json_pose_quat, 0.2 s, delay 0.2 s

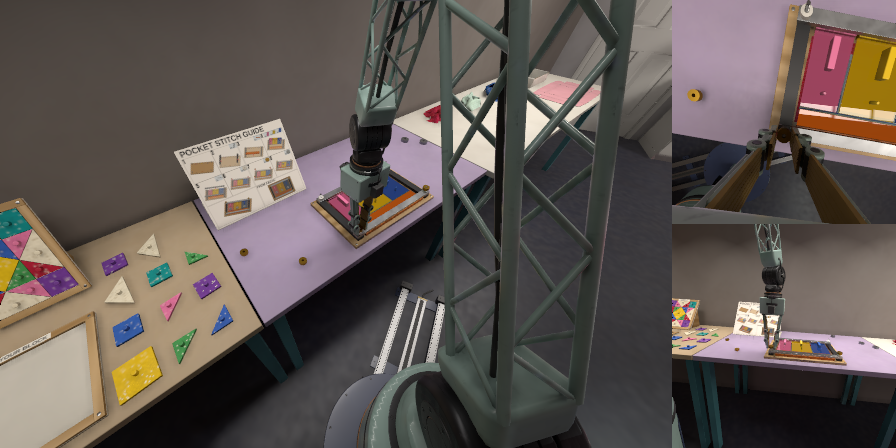R 588 -15 79, 0 0 -100, 45 -89 0, 25. Base. Head -13 48. Camera 57 192 705, 66 -15 -74, -23 -97 0
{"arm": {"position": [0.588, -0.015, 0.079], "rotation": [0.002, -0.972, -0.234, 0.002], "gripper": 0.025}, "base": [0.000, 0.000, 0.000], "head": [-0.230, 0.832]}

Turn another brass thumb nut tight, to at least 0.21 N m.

{"arm": {"position": [0.589, -0.016, 0.079], "rotation": [0.002, -0.995, 0.097, 0.001], "gripper": 0.015}}
